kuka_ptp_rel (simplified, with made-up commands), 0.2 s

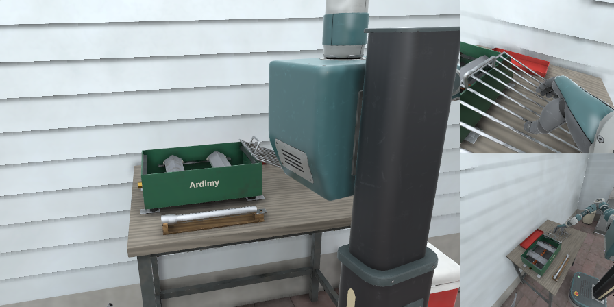R joints 86 75 -111 124 29 -34 102, 498 -186 871, 15 47 -87, 98 -19 6, 71, tips 15 6 125, 21 91 126, 4 92 126, -13 94 122, -27 95 107. Torso joints 659. Base. Camera -483 444 1284, 87 -37 -32, -40 -92 -3

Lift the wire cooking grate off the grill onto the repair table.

PTP_REL {A1 3.40, A2 0.18, A3 0.81, A4 1.15, A5 6.22, A6 -1.26, A7 -5.42}
GRIP(53.6)
SET_thumb({thumb_x 1.1, thumb_y 25.8, thumb_z -1.6})
SET_index({index_x -0.8, index_y -10.2, index_z 0.5})
SET_middle({middle_x 0.0, middle_y -7.0, middle_z -1.3})
SET_ring({ring_x 0.0, ring_y -4.8, ring_z 0.0})
SET_little({little_x -0.2, little_y -5.5, little_z 1.9})
